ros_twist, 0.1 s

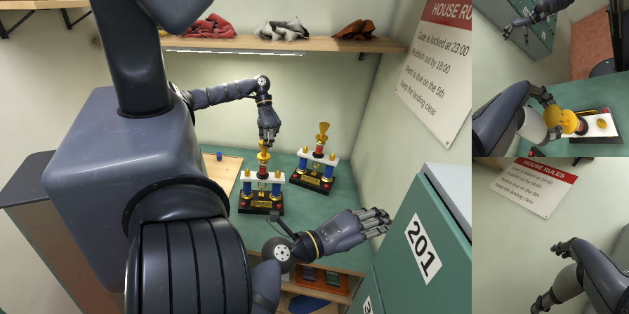R 468 -83 1138, 84 -2 -54, 54 -2 84, 96, tips 15 -12 123, 21 106 124, 4 106 125, -13 107 122, -28 104 102. L 422 404 1123, 0 0 -100, 2 100 0, 38, tips 16 -20 124, 24 -72 125, 6 -73 125, -11 -43 57, -22 -42 52. Base. Camera 78 -360 1602, 24 80 -55, 96 -29 -1

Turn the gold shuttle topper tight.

right_twist: {linear: {x: 0.000, y: 0.000, z: 0.000}, angular: {x: 0.00, y: 0.00, z: 0.00}}
right_gripper: {position: 0.096}
right_thumb: {thumb_x: 0.000, thumb_y: 0.000, thumb_z: 0.000}
right_index: {index_x: 0.000, index_y: 0.000, index_z: 0.000}
right_middle: {middle_x: 0.000, middle_y: 0.000, middle_z: 0.000}
right_ring: {ring_x: 0.000, ring_y: 0.000, ring_z: 0.000}
right_little: {little_x: 0.000, little_y: 0.000, little_z: 0.000}
left_twist: {linear: {x: -0.003, y: 0.000, z: 0.001}, angular: {x: -0.01, y: -0.01, z: 0.17}}
left_gripper: {position: 0.023}
left_thumb: {thumb_x: 0.014, thumb_y: 0.051, thumb_z: 0.011}
left_index: {index_x: 0.004, index_y: -0.020, index_z: 0.005}
left_middle: {middle_x: 0.001, middle_y: -0.029, middle_z: 0.002}
left_ring: {ring_x: 0.000, ring_y: 0.000, ring_z: 0.000}
left_little: {little_x: 0.000, little_y: 0.000, little_z: 0.000}
cmd_vel: {linear: {x: 0.000, y: 0.000}, angular: {z: 0.00}}
